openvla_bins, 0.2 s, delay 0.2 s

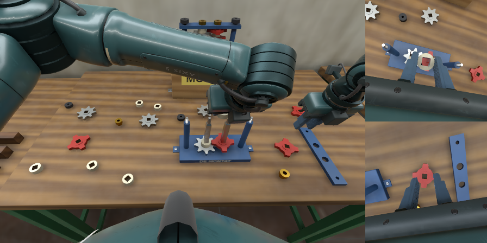R 352 9 505, 0 49 87, 100 0 0, 28. L 102 -27 433, -4 17 99, 100 -4 4, 29. Base. Camera 480, 0 -70 -72

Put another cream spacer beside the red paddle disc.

128 128 128 128 128 128 64 131 129 132 128 128 128 0 128 128 128
